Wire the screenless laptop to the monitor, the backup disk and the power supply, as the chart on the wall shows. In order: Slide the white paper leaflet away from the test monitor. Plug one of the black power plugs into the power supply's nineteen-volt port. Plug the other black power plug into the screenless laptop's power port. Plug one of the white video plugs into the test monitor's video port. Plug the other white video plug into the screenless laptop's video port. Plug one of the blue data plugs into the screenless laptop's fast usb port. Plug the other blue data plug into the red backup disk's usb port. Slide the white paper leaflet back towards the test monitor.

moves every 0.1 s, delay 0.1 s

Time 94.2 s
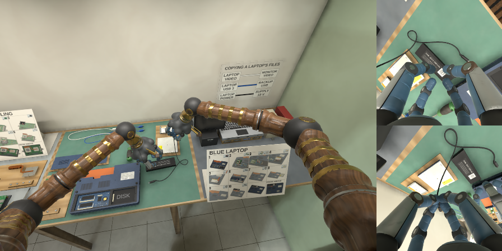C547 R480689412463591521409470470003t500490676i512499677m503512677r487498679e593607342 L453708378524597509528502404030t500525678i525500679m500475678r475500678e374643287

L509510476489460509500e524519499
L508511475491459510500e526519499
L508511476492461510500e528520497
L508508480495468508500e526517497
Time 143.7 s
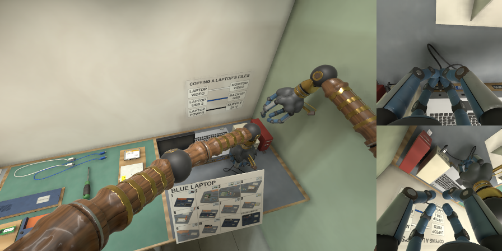C547 R601652412464591521409470470030t500476679i524500678m500525679r475500678e649607297 L571721383499600501449500414006t500512678i510500677m502487679r488503678e489626323

Li499500499m498505497r503497498
Lt500498499
R498498499 Li498500499
L498498499
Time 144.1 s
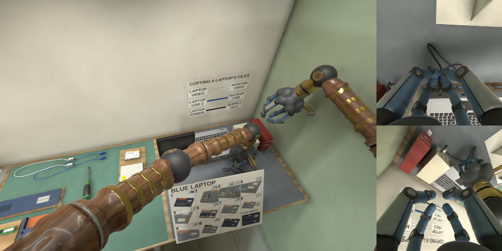C547 R601652412464591521409470470030t500476679i524500678m500525679r475500678e649607297 L571721383499600501449501414007t500513678i511500677m502486679r487502678e489626323

hold
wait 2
L497497500
L496497503500501499500
L496496505
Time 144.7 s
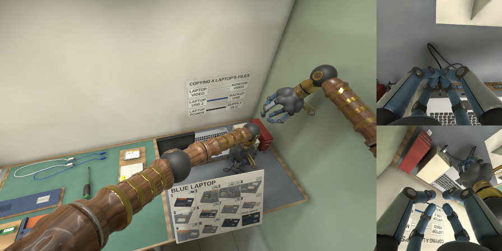C547 R601652412464591521409470470030t500476679i524500678m500525679r475500678e649607297 L571721384499600501449501414007t500513678i511500677m501486679r486502678e488626323

L497497504500501499500
L498498503
L497500502
L497501501
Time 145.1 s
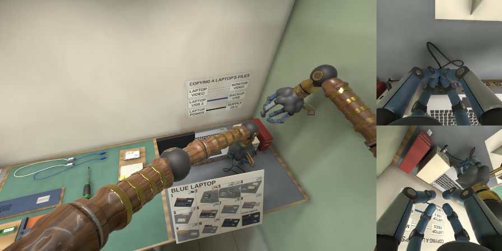C547 R601652412464591521409470470030t500476679i524500678m500525679r475500678e649607297 L570720386500600501447501415007t500513678i511500677m501486679r486502678e489625324

L498502501
L498501502
L497501501
L497500501
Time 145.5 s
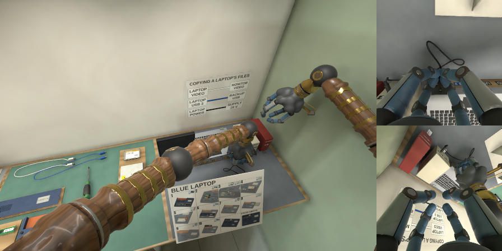C547 R601652412464591521409470470030t500476679i524500678m500525679r475500678e649607297 L570721388500600501447501415007t500513678i511500677m501486679r487502678e490623324

L497499502i497500499m498507497r505498498
L497497503t500496498i496500498m498508496r506498497
L496496503i495500498m498508496r507498497
L497496502501500500500t500495497i494500497m498509495r508497496
